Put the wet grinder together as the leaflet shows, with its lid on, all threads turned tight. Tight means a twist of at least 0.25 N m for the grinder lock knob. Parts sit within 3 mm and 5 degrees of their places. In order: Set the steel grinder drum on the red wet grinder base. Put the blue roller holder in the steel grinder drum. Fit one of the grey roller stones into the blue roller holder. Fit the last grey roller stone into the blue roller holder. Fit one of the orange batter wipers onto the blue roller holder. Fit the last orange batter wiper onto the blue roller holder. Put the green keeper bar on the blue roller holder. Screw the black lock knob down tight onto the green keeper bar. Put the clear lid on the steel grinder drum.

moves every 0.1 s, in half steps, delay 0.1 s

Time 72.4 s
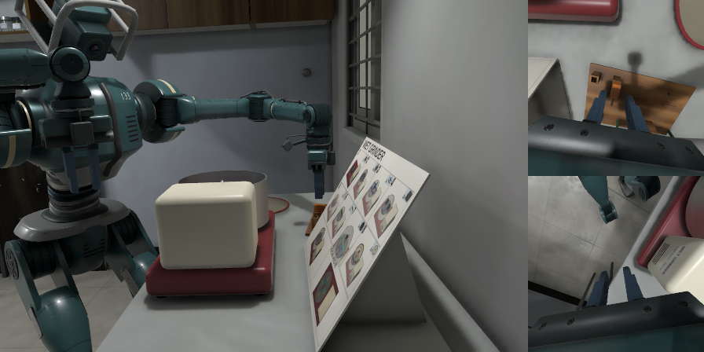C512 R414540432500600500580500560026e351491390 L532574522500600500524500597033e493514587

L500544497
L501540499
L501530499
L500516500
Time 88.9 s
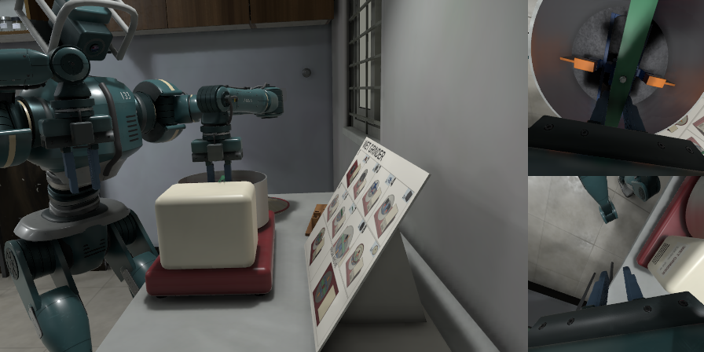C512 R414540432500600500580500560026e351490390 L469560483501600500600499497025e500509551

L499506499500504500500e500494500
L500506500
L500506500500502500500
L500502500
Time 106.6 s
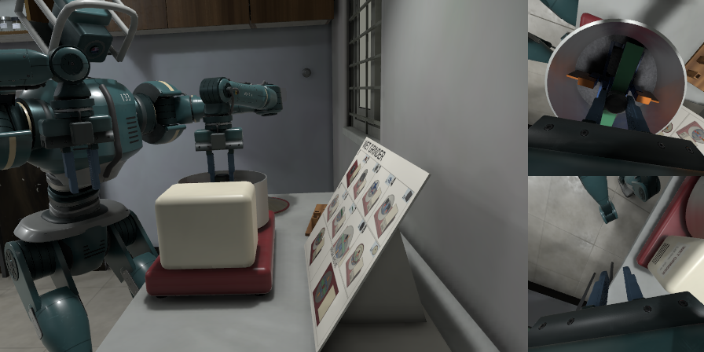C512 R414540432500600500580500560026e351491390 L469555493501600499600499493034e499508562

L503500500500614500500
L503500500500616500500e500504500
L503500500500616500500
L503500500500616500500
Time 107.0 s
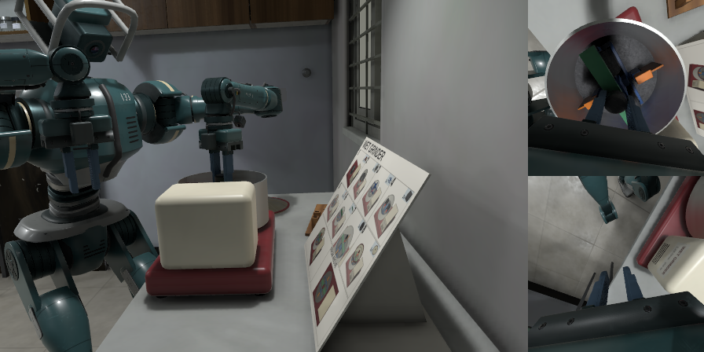C512 R414540432500600500580500560026e351491390 L469555493499600499562500422034e499509562

L503500500500618500500
L503500500500618500500e500504494
L503500500500616500500
L503500500500616500500
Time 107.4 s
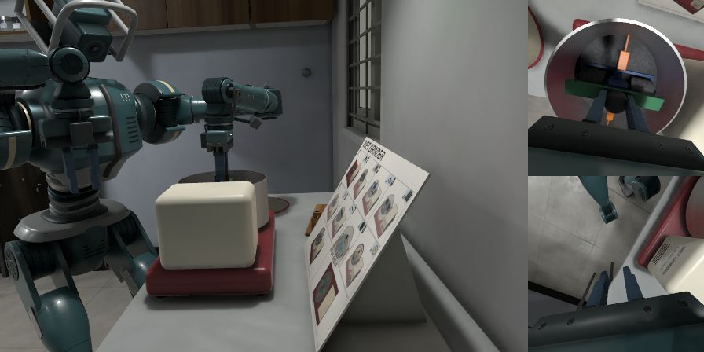C512 R414540432500600500580500560026e351491390 L469555493498600500483500401034e499510562

L501500499500616500500e501502496
L501500499500616500500
L501500499500616500500
L501500501500616500500
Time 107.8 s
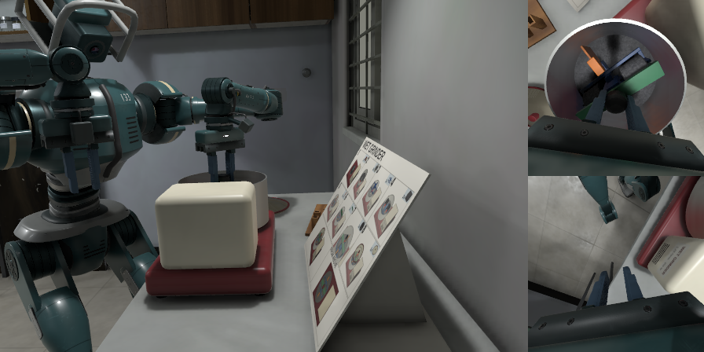C512 R414540432500600500580500560026e351491390 L469555493499600501416500446034e500511561

L501500501500616500500e500502497
L501500501500608500500
L501500499500570500500
hold
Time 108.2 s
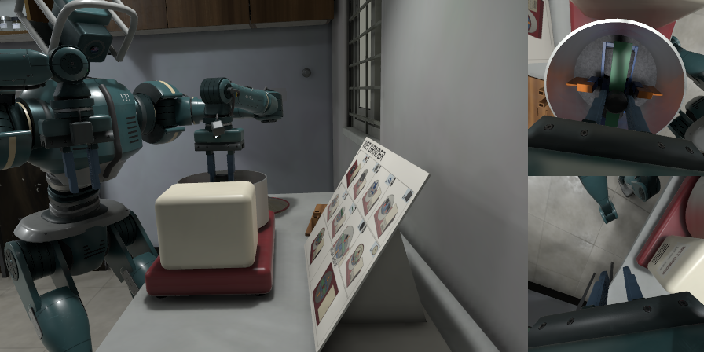C512 R414540432500600500580500560026e351491390 L469555493500600502402499522034e500512560

hold
hold
L503500500500454500510
L503500500500406500500
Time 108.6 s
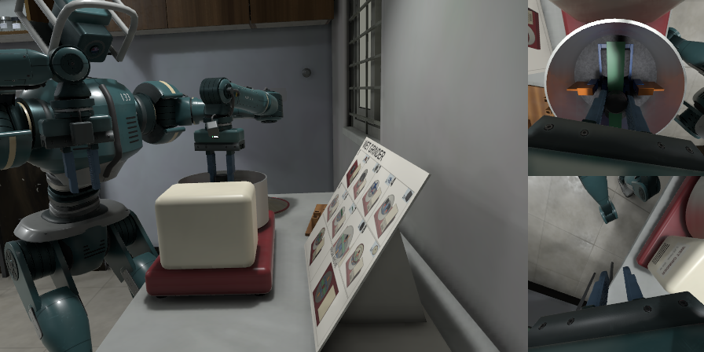C512 R414540432500600500580500560026e351491390 L469555493500600502403499524034e500513559

L503500500500386500500e499490507
L500500500500382500500
L500498500500382500500
L499500501500386500500
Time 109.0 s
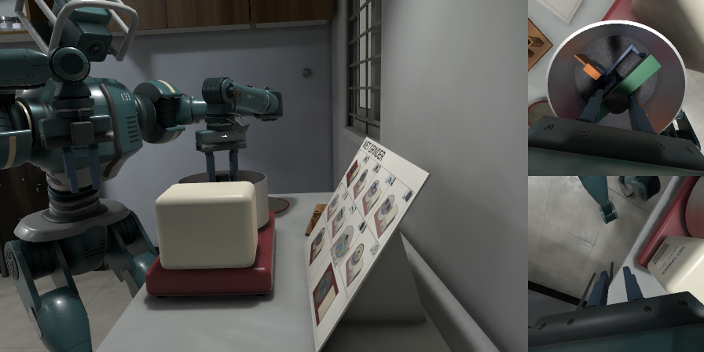C512 R414540432500600500580500560026e351491390 L470555493499600501416500446044e500511560

L500500500500384500500
L500500500500384500500e499492504
L500500500500384500500
L499500501500382500500
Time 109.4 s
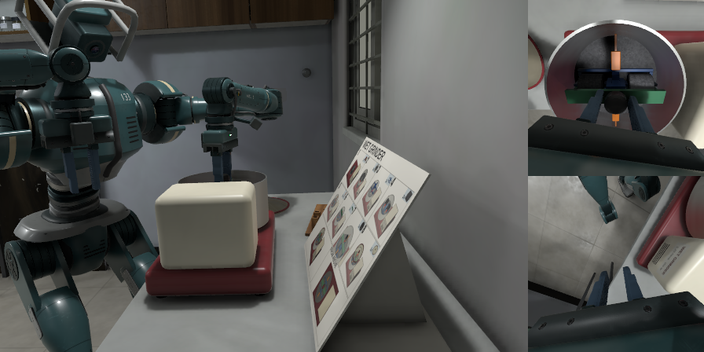C512 R414540432500600500580500560026e351491390 L470555493499600500483500401044e499511562

L499500501500384500500e499488504
L501500501500384500500
L500498500501384501500
L500498500501384501500
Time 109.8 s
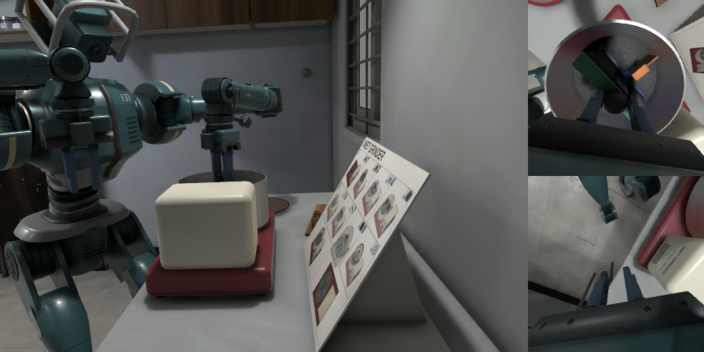C512 R414540432500600500580500560026e351491390 L470555493500600499563499422044e499509563

L500500500500384500500
L499500501500384500500e499490499
L499500501500384500500
L499500499500384500500
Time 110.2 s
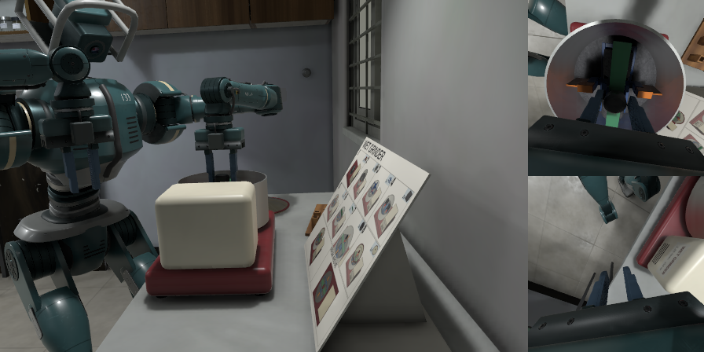C512 R414540432500600500580500560026e351491390 L470555493501600499600499494044e499508563

L499500499500384500500
L500500500500384500500e500490500
L500500500500384500500
L500500500500384500500
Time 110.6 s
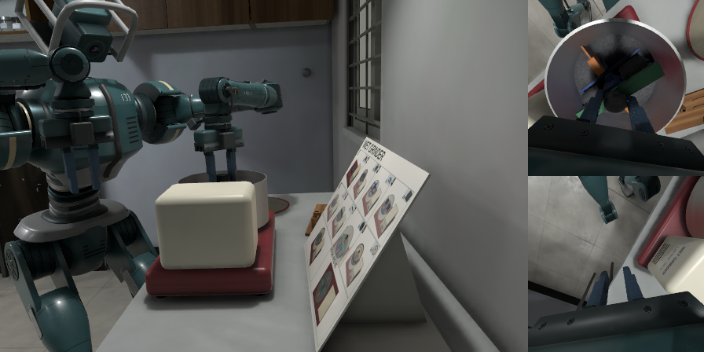C512 R414540432500600500580500560026e351491390 L469555493502600500571499570044e499506562

L500500500500384500500
L500500500500384500500e500490500
L499500499500384500500
L499500499500384500500
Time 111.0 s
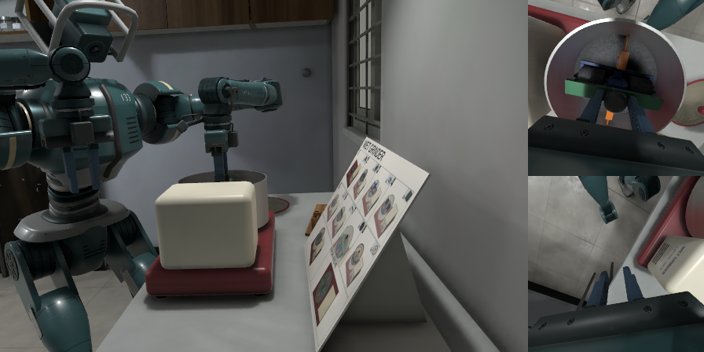C512 R414540432500600500580500560026e351491390 L469555493502600501496499600044e499504561

L501500499500384500500
L501500499500400500484e499488501
L500500500500476500500
L499500501499562499500
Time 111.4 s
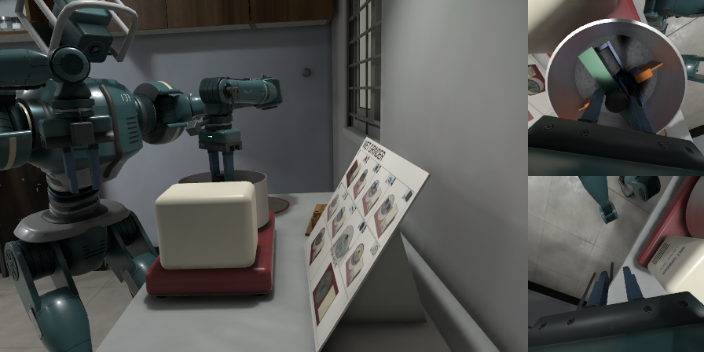C512 R414540432500600500580500560026e351491390 L469555493501600502430499571037e499503561

L501500501499606499500
L501500501500616500500
L501500501500616500493e500504503
L501500501500618500504
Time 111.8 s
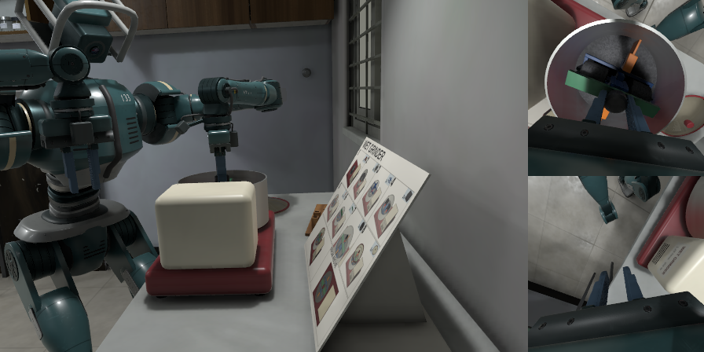C512 R414540432500600500580500560026e351491390 L469555493502600501496499600034e499504561

L501500501500616500500
L501500501500616500500
L501500501500616500500e500504508
L501500501500616500500
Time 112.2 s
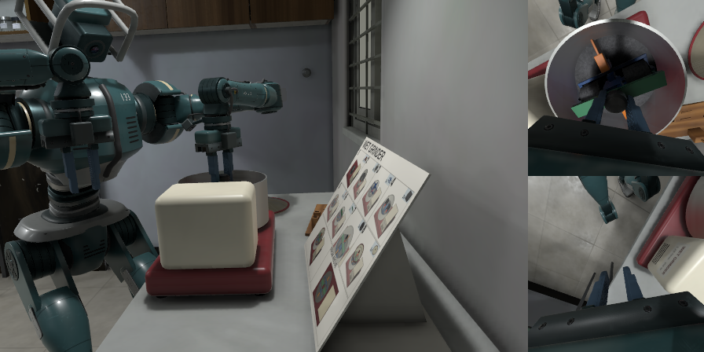C512 R414540432500600500580500560026e351491390 L469555493502600500571499570034e499506562

L501500501500616500500
L501500501500616500500
L501500501500616500500
L501500501500616500500e500502506
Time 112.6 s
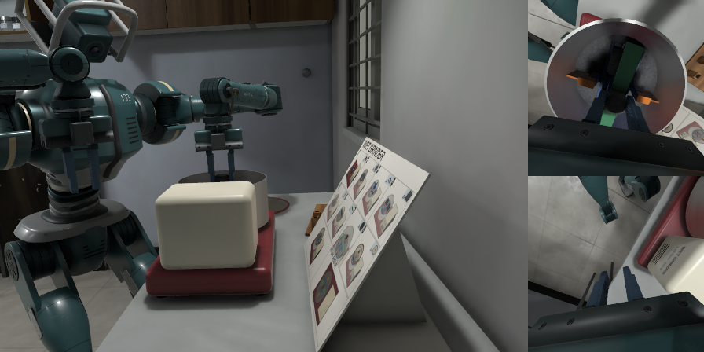C512 R414540432500600500580500560026e351491390 L469555493501600499600499493034e499507562

L503500500500616500500
L503500500500618500500
L503500500500616500500
L503500500500614500500
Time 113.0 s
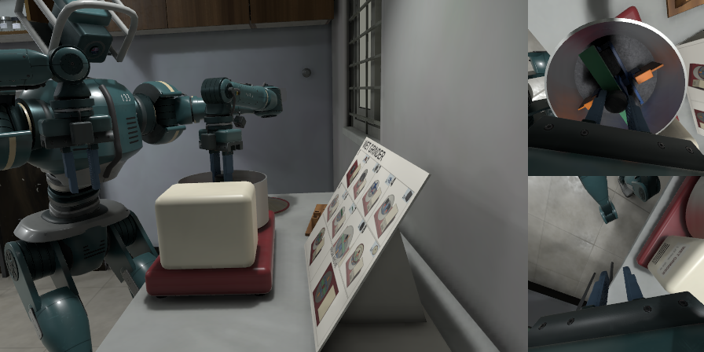C512 R414540432500600500580500560026e351491390 L469555493499600499562500421034e499509562

L503498500500616500500e500500497
L503498500500618500500
L503498500500616500500
L503498500500616500500
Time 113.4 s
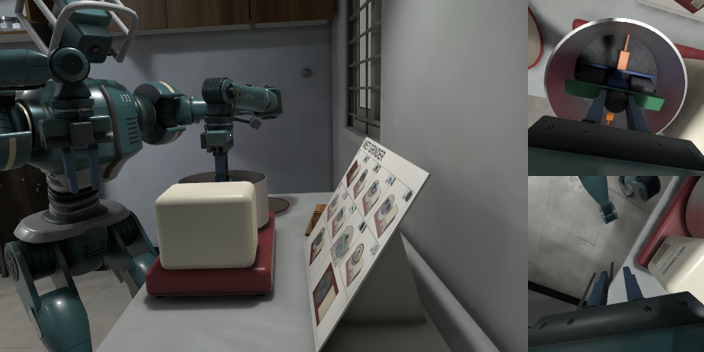C512 R414540432500600500580500560026e351491390 L469555493498600500483500401034e499510562

L503498500500616500500e501504496
L501500499500616500500
L501500499500616500500
L501500499500616500500e500500494
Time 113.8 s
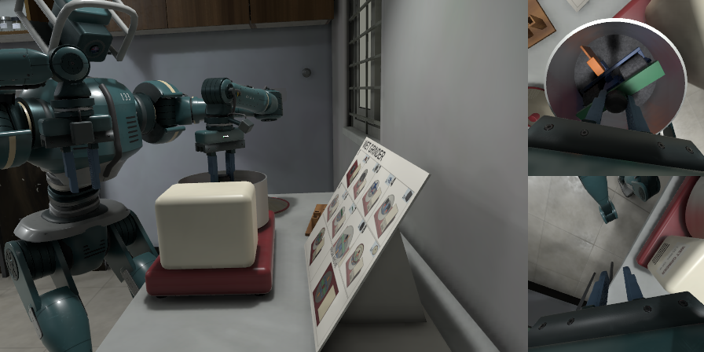C512 R414540432500600500580500561026e351491390 L469555493499600502415500447034e500511560

L501500499500616500500
L501500499500610500500
L501500499500570500500
hold
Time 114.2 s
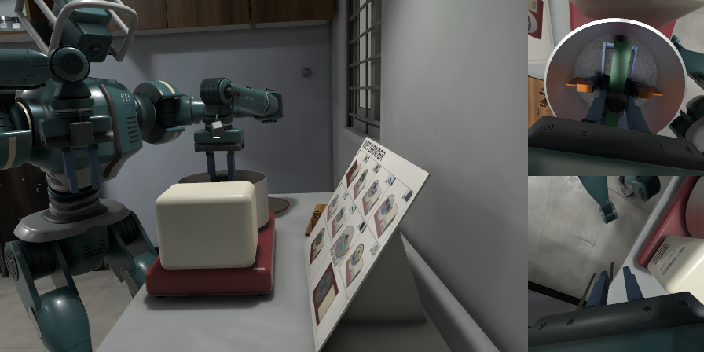C512 R414540432500600500580500560026e351491390 L469555493500600502402499522034e500512559

hold
hold
L503498500500454500510
L503498500500408500500
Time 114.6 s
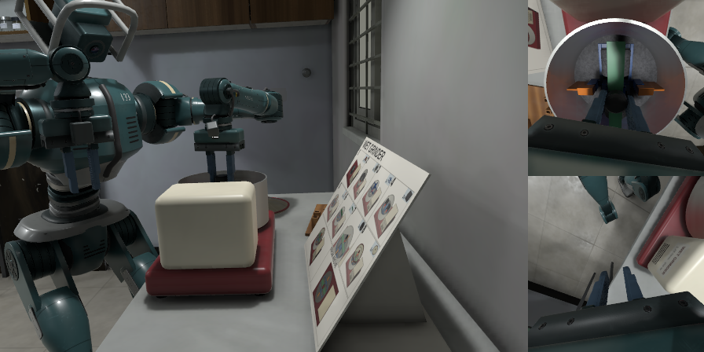C512 R414540432500600500580500560026e351491390 L469555493500600502403499524034e500513559

L501500499500384500500e499490504
L500500500500382500500
L500500500500384500500
L500500500500384500500
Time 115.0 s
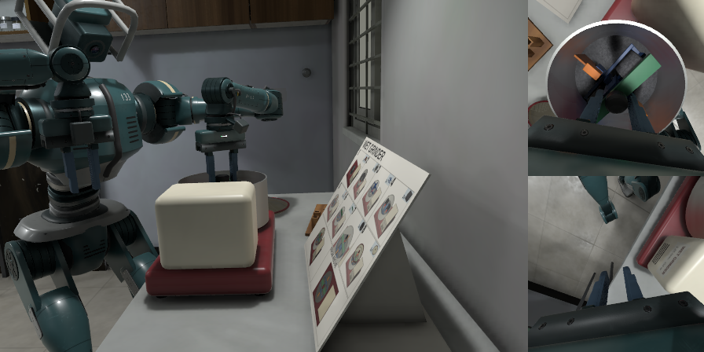C512 R414540432500600500580500560026e351491390 L470555493499600502416500446044e500511560

L500500500500382500500
L500500503500384500500e498488506
L500500503500386500500
L500500500500384500500
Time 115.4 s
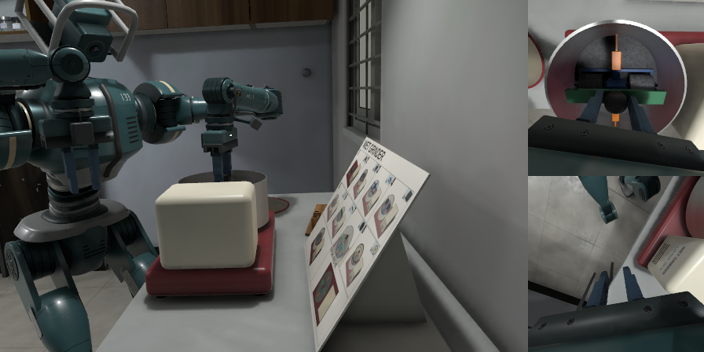C512 R414540432500600500580500560026e351491390 L470555493498600500484500401044e499510562

L500500500500384500500
L500500500500384500500
L499500501500386500500e499490501
L499500501500386500500
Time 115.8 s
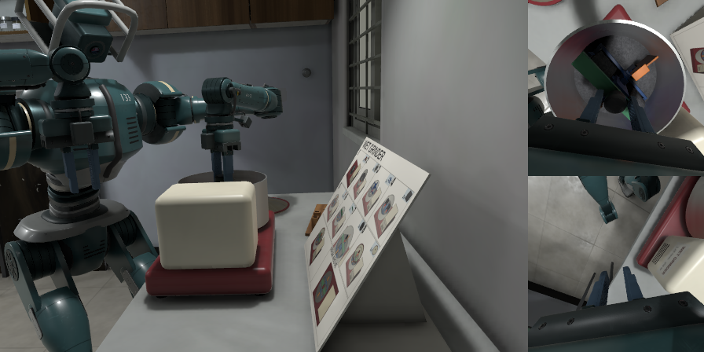C512 R414540432500600500580500560026e351491390 L470555493499600499563499422044e499509563

L500500500500386500500
L500500500500384500500
L499500499500384500500e500488497
L497500500499384501500
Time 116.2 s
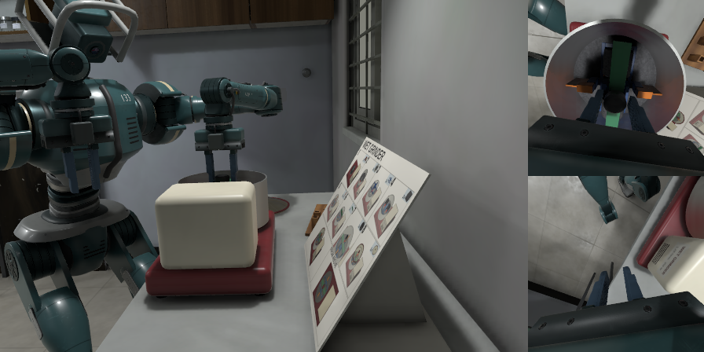C512 R414540432500600500580500560026e351491390 L470555493501600499600499494044e499508563

L499498501499384501500
L500500500500384500500
L500500500501384501500
L499500499500382500500e500488494
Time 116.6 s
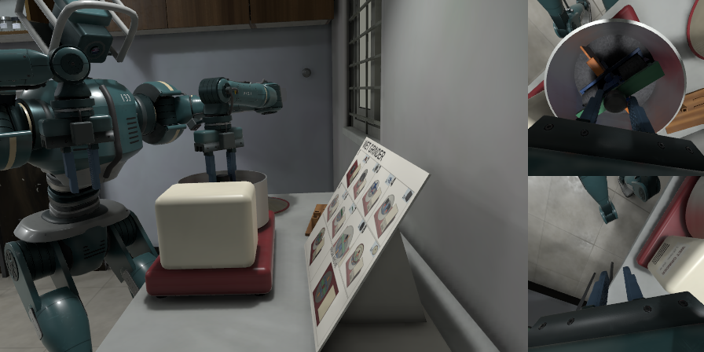C512 R414540432500600500580500560026e351491390 L469555493502600499571499570044e499506562

L500500500500384500500
L501500499500382500500
L501500499500384500500
L500500500500384500500e499488499
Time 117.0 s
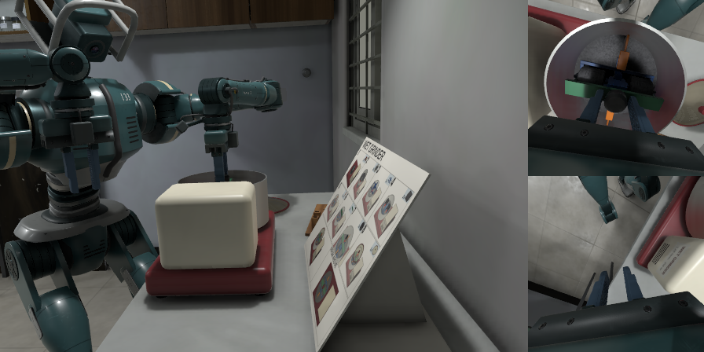C512 R414540432500600500580500560026e351491390 L469555493502600501495499600044e499505561

L500500500500384500500
L501500499500400500484
L499500499500476500500
L499500501500562500500
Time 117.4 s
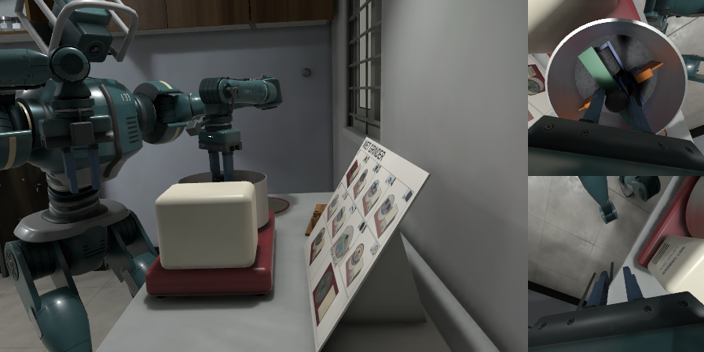C512 R414540432500600500580500560026e351491390 L469555493501600502430499571036e499503561

L500500500499606499500
L500500500497616500500e499504504
L500500500499616501492
L500500500500616500500
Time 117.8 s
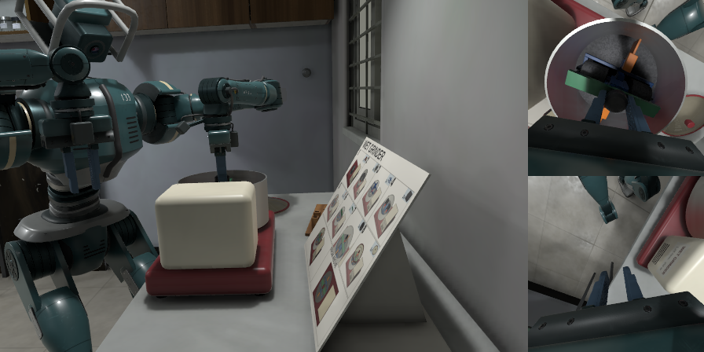C512 R414540432500600500580500560026e351491390 L469555493502600501496499600035e499504561

L499500501500616500500
L500500503500618500500e500506508
L500500503500618500500
L500500503500616500500
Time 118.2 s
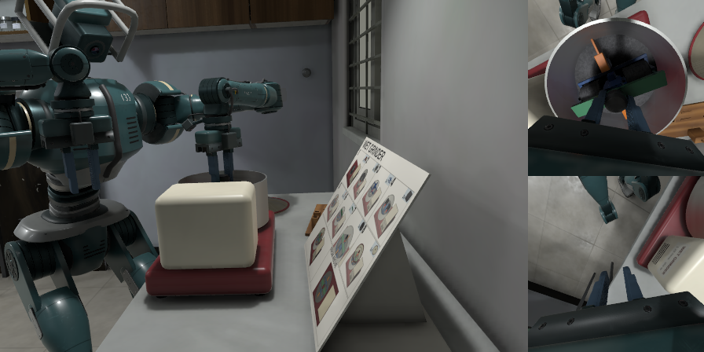C512 R414540432500600500580500560026e351491390 L469555493502600500572499570035e499506562

L501500501500616500500
L501500501500618500500e500504506
L501500501500616500500
L503500503500614500500
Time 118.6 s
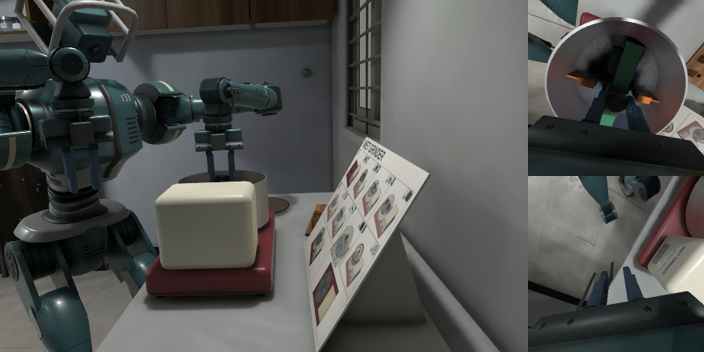C512 R414540432500600500580500560026e351491390 L469555493501600499600499494035e499507562

L503500503500616500500
L503500503500616500500e500504503
L504500501500616500500
L504500501500616500500
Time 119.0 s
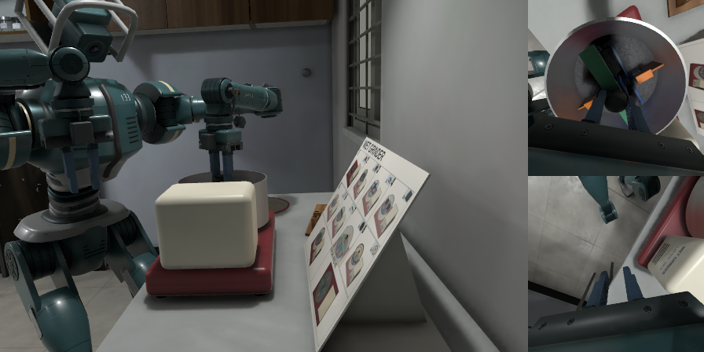C512 R414540432500600500580500561026e351491390 L469555493499600499562500421035e499509562

L504500501500616500500
L504500501499614499500e498500496
L503500500499614499500
L503500500499616499500
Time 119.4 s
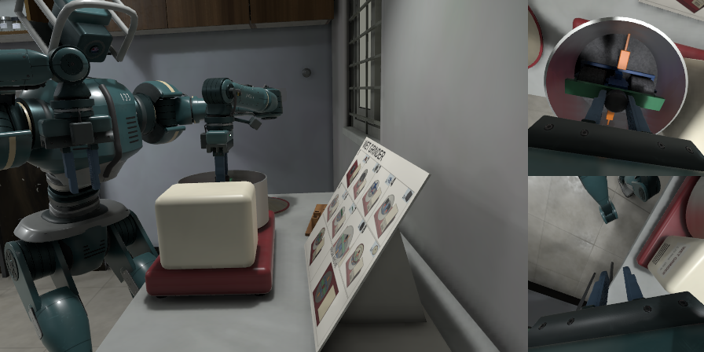C512 R414540432500600500580500560026e351491390 L469555493498600500483500401035e499510562

L504500498499616499500
L504500498499616499500
L504500498499616499500e500498497
L501500499499616499500
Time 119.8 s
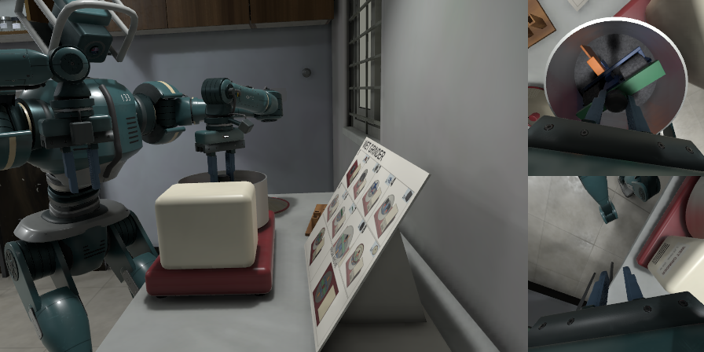C512 R414540432500600500580500560026e351491390 L469555493499600502415500447035e500512560

L501500499499614499500
L501500499500608500500
L501500499500570500500
L501500499500528500500
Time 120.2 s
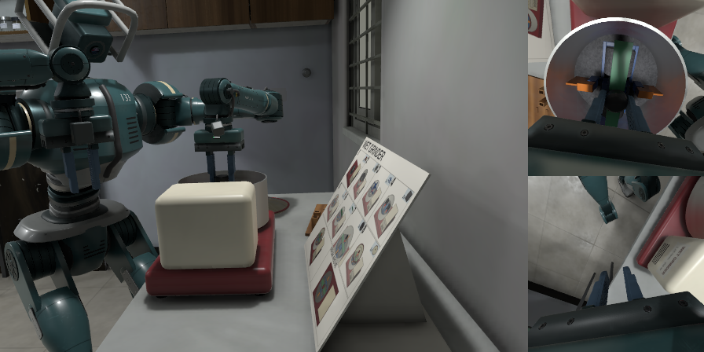C512 R414540432500600500580500560026e351491390 L469555493500600503402500522035e500512559

hold
hold
L501500499500458500510
L501500499500414500500
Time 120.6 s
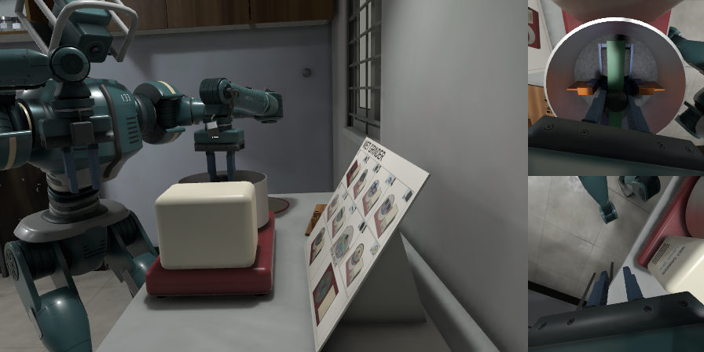C512 R414540432500600500580500560026e351491390 L469555493500600503403500524036e500513559

L501500499500394500500e500492508
L500500500499392499500
L500500500499394499500
L500500500500396500500
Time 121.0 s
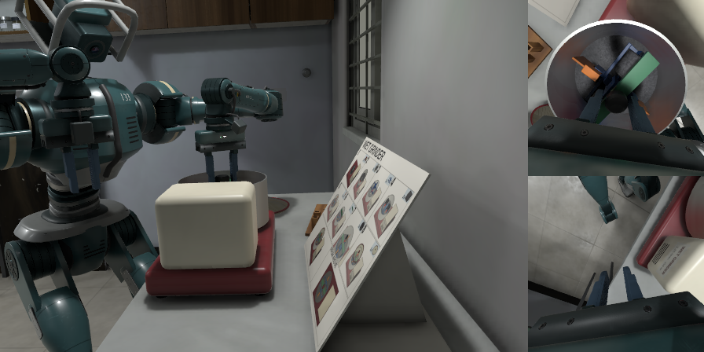C512 R414540432500600500580500560026e351491390 L469555493499600501412500452045e500512560

L501500501500394500500e499492504
L501500501500394500500
L500500500500392500500
L500500500499394501500
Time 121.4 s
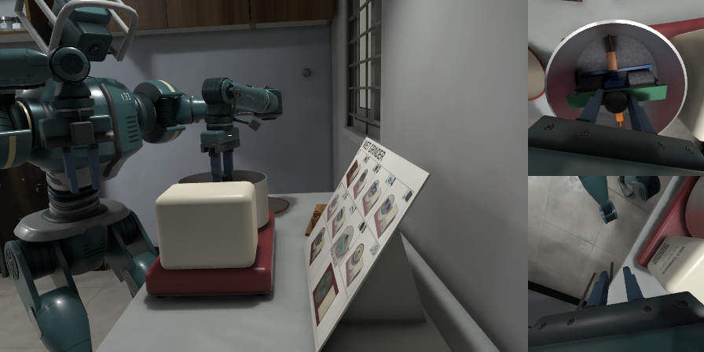C512 R414540432500600500580500560026e351491390 L470555493499600500470500405045e499511561

L500500500500394500500e500492508
L499500501500394500500
L499500501500394500500
L500500500500394500500
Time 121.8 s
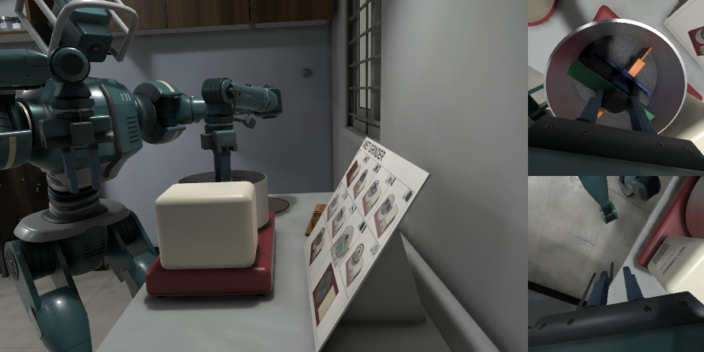C512 R414540432500600500580500560026e351491390 L469555493499600499545499411045e499509562

L500500500500394500500e500492503
L500500500500394500500
L499498501500394500500
L499500501499394501500
